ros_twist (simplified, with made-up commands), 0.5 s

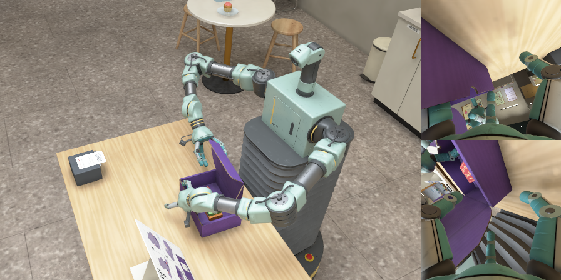R 358 -126 900, 6 81 -59, -87 -24 -43, 111, tips 0 -63 147, 56 32 147, -55 32 147. L 550 -31 852, -3 -68 -73, 100 -3 -1, 109, tips 0 64 146, 52 -32 147, -55 -31 147. Base. Camera 1046 907 2127, -41 -62 -67, -85 52 4

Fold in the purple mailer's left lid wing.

right_twist: {linear: {x: -0.031, y: -0.048, z: 0.001}, angular: {x: 0.00, y: 0.00, z: 0.00}}
right_gripper: {position: 0.111}
right_thumb: {thumb_x: 0.000, thumb_y: 0.000, thumb_z: 0.000}
right_index: {index_x: 0.000, index_y: 0.000, index_z: 0.000}
right_middle: {middle_x: 0.000, middle_y: 0.000, middle_z: 0.000}
left_twist: {linear: {x: -0.001, y: -0.001, z: 0.001}, angular: {x: 0.00, y: 0.00, z: 0.00}}
left_gripper: {position: 0.119}
left_thumb: {thumb_x: 0.000, thumb_y: 0.000, thumb_z: 0.000}
left_index: {index_x: 0.006, index_y: 0.000, index_z: -0.002}
left_middle: {middle_x: 0.000, middle_y: 0.000, middle_z: 0.000}
cmd_vel: {linear: {x: 0.000, y: 0.000}, angular: {z: 0.000}}
